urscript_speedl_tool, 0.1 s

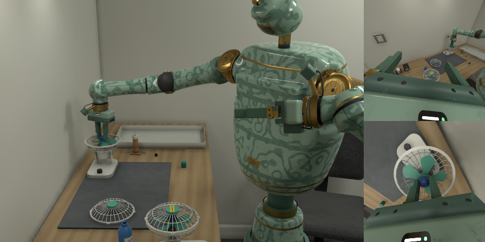R -344 626 1676, 0 100 0, -90 0 44, 24. L 155 272 881, -86 17 49, 51 24 82, 110. Camera 1579, 0 31 95, 100 0 0

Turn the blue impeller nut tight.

speedl(in_tool([-0.004, -0.002, -0.005, 0.00, 0.00, -1.46]), a=5) # right
rq_move(173) # right
speedl(in_tool([0.000, 0.000, 0.000, 0.00, 0.00, 0.00]), a=5) # left
rq_move(0) # left
